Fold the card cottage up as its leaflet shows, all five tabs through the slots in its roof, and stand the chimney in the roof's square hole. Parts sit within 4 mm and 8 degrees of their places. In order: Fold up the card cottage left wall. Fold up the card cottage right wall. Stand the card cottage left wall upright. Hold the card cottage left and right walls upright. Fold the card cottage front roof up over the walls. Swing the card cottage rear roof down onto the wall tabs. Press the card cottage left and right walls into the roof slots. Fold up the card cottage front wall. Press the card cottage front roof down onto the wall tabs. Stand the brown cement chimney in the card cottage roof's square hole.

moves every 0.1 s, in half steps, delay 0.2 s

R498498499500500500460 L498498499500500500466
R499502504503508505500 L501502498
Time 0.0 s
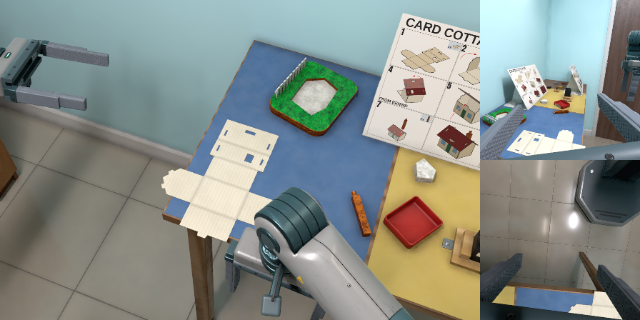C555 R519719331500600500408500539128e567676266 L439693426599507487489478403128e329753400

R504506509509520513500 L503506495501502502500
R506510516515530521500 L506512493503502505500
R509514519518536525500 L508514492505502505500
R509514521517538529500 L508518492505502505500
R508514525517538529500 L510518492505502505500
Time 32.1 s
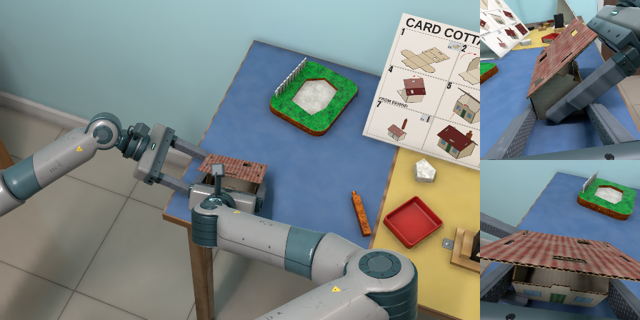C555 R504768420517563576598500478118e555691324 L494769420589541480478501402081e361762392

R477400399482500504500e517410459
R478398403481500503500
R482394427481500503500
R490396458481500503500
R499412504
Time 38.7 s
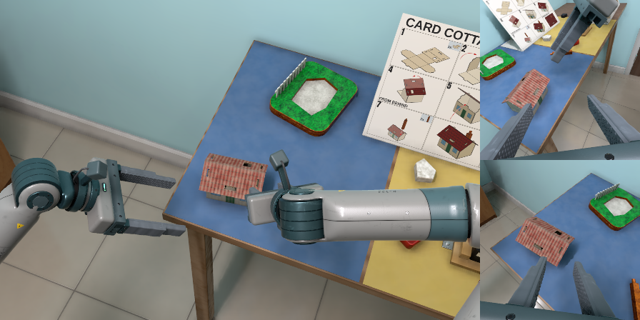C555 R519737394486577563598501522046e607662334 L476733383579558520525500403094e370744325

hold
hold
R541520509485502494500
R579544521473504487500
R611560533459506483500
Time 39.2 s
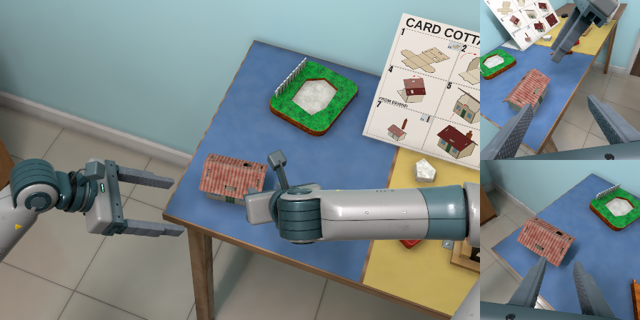C555 R519737394486577563598500522046e608662334 L476733383579558520525500403094e370744325

R622566540455506484500
R625564545452506485500
R624562547452506487500
R625560545453506490500
R625558545452506494500
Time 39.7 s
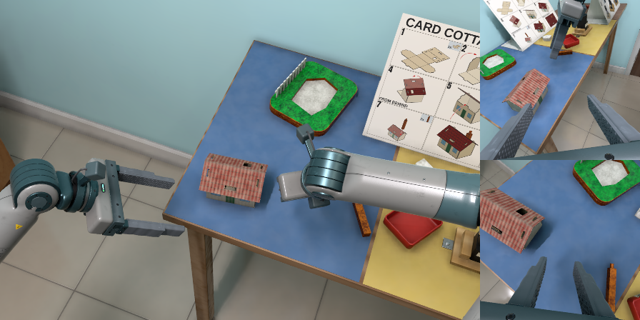C555 R540749402497592539598496519046e611662331 L476733383579558520525500403094e370744325

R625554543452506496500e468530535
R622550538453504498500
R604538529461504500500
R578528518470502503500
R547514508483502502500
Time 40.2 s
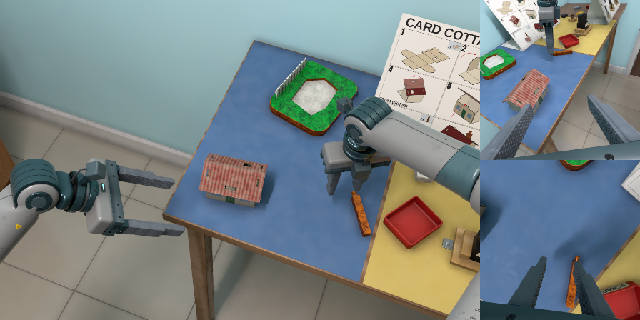C555 R565760411501600507599498516046e607667335 L476733383579558520525500403094e370744325

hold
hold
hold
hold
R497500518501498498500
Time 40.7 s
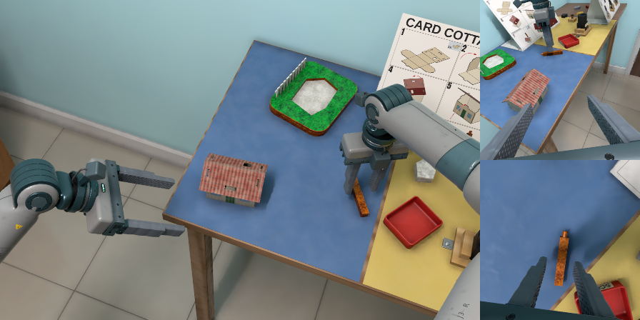C555 R573763413500600496599501515046e604672339 L476733383579558520525500403094e370744325

R494500538
R492502554501496498500
R491504558e436518547
R492510554501496498500
R494518548 L499498498
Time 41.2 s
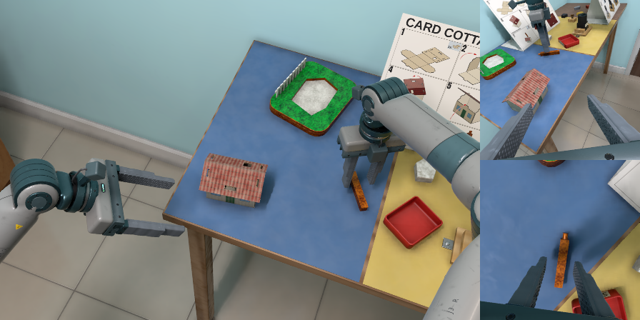C555 R572764419501600496599500517046e600673342 L476733383579558520525500403094e370744325

R496532532
R498544516
R500536506
hold
hold
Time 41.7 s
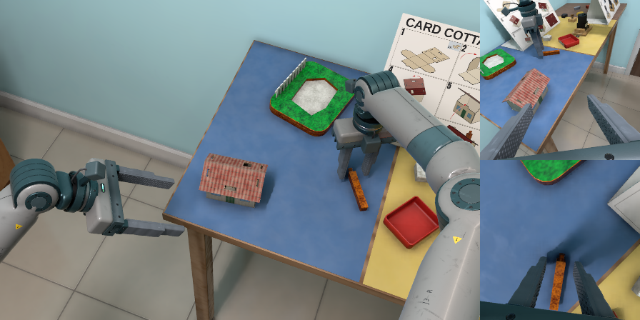C555 R572770426501600496598500518046e590678348 L476733383579558520525500403094e370744325

hold
hold
R499500496500500500464
hold
hold
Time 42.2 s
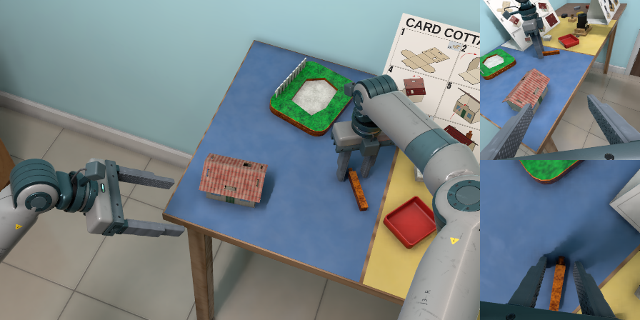C555 R572771427501600496598499518043e590680349 L476733383579558520525500403094e370744325

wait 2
R499492498502500501495
R496460499506500500500
R492426500511500499500e521454483
R483412502523504500500e538440473
R475420502533506500500e552438458
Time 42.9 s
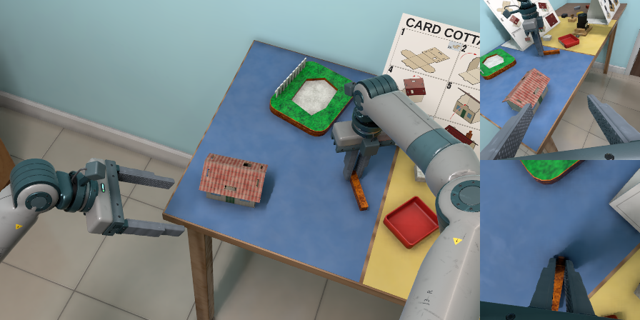C555 R571769426501600498598499518015e591679348 L476733383579558520525500403094e370744325

R467434502543508501500
R462440502548508500500
R458442503549508503500
R456440503549508503500
R454440502549508503500
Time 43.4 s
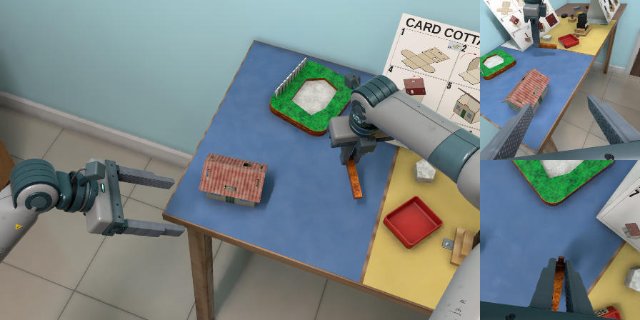C555 R566755427503597522599494513015e601667340 L476733383579558520525500403094e370744325

R452438502549508501500
R450436501549508501500e518478478
R448434503549508501500
R444434502549508503500
R442434501549508503500
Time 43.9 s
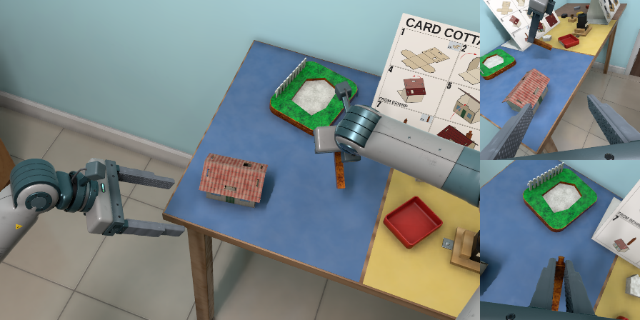C555 R558744428505585553600491505015e609662332 L476733383579558520525500403094e370744325

R437434502549510501500
R435434502549510501500
R430434500551510501500
R426436499551510501500
R420440496552510499500
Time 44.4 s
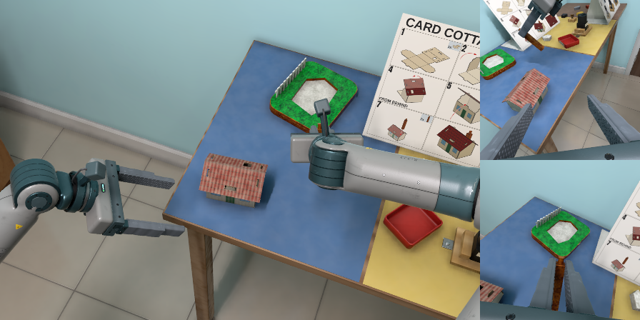C555 R546731429508563577600492496015e609662332 L476733383579558520525500403094e370744325

R413444494552510499500
R406454488552512499500
R401466482551512501500
R395482475550512499500e378558580
R394498470548512498500e362568577
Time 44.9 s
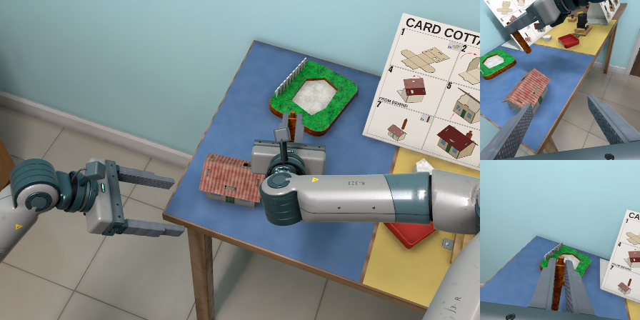C555 R530721428515533593599495486015e599667342 L476733383579558520525500403094e370744325

R409510468542510499500e374564564
R431514472531508500500
R460510479521506499500
hold
hold
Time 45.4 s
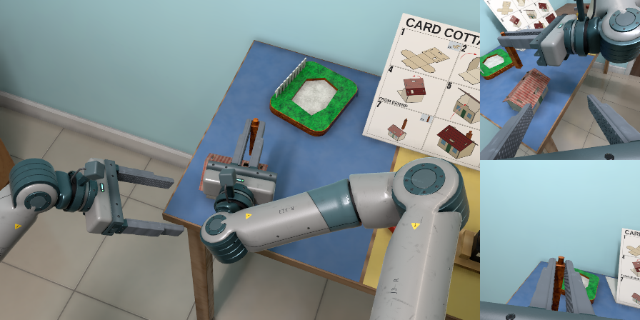C555 R513721423521507597598499479015e576679355 L476733383579557520525500403094e370744325

hold
R499498498
hold
R501500498
R501508498
R501518498498498501500
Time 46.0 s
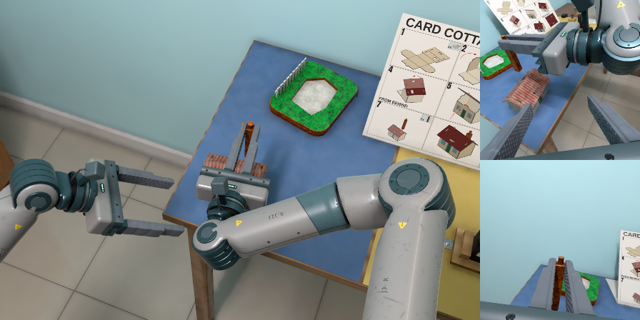C555 R511722422522503597597500478015e571681357 L476733383579558520525500403094e370744324

R501528498
R501532496
R501534496499498502500
R499532498
R499532498
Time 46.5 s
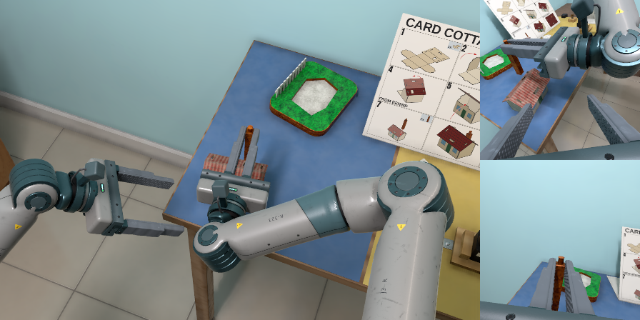C555 R511726422522504597598500478015e572684357 L476733383579558520525500403094e370744324

R499534498
R501542496
R501552496
R501562496
R501564498
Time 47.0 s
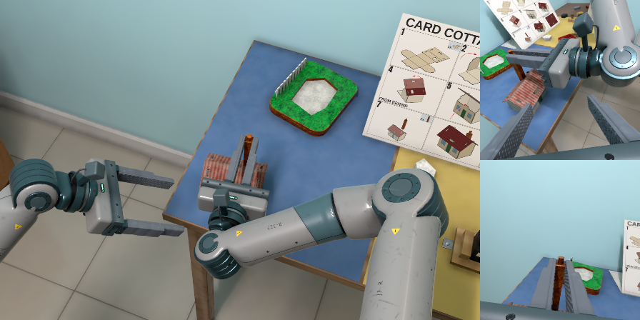C555 R511733422521505598598501479015e571689357 L476733383579558520525500403094e370744324

R501560498e481538501
R501550498e487530501
R499534498
hold
R501504498
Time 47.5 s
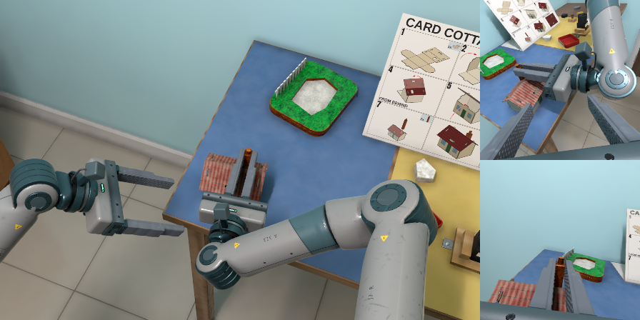C555 R511745422521504598598501479015e568697357 L476733383579558520525500403094e370744325

hold
hold
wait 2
R501498498500500500510
R501496498500500500503
hold
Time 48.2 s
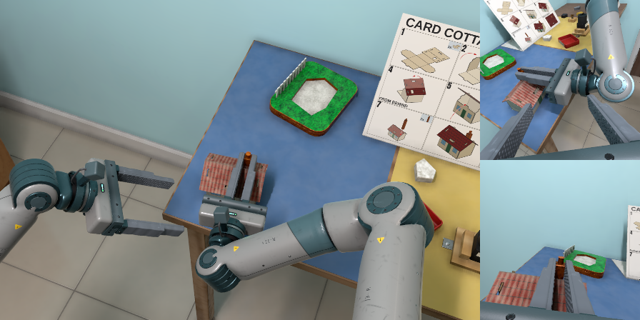C555 R511747422521505598598501479015e568698357 L476733383579557520525500403094e370744325

hold
R501498498
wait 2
R498476485500500500522
R494454467
R489430447
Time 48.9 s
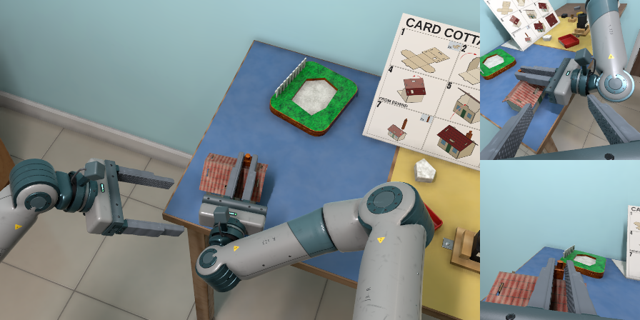C555 R511747422521505598598501479018e568698357 L476733383579557520525500403094e370744325

R486422434
R486430436
R486442445e512514495
R486456453e533586476
R490460458e546636458
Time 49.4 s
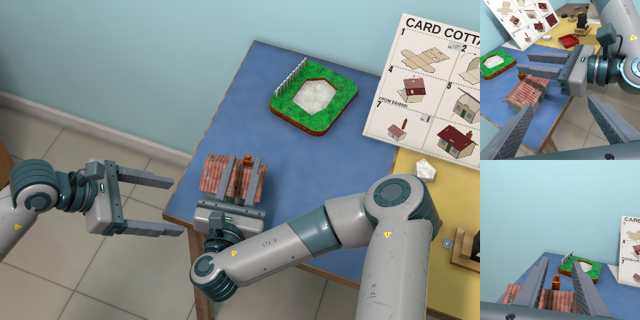C555 R508735412521505598598501479040e569693357 L476733383579557520525500403094e370744325

R498464467e541634455
R504472478e525590467
hold
hold
hold
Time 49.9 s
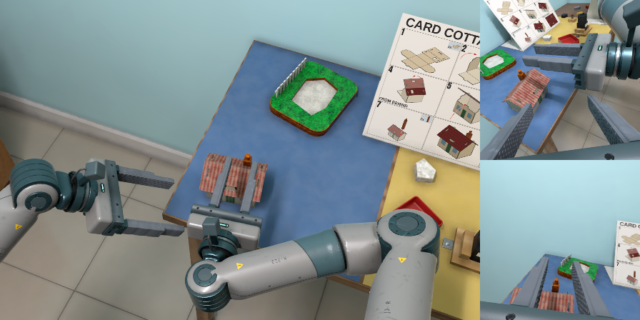C555 R507728405521506598598501479040e575711352 L476733383579558520525500403094e370744325

hold
hold
hold
hold
hold
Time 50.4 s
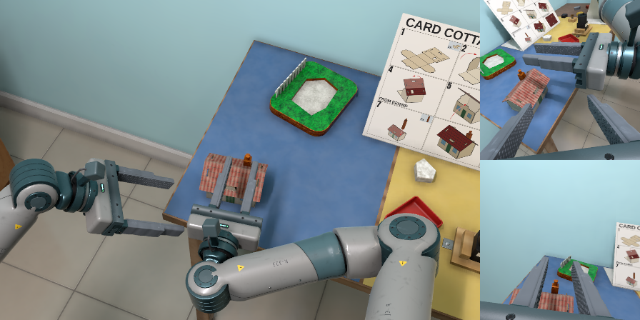C555 R507728405521505598598501479040e576713351 L476733383579558520525500403094e370744325

hold
hold
hold
hold
hold
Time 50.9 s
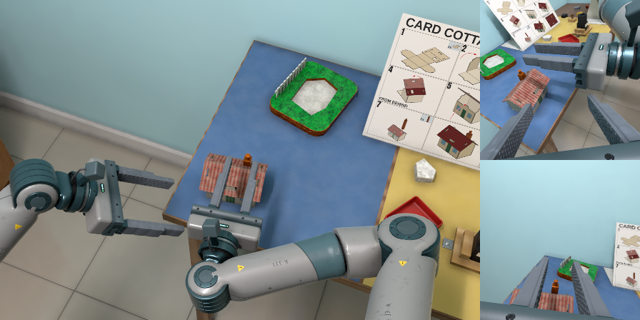C555 R507728405521505598598501479040e576713351 L476733383579557520525500403094e370744325

done
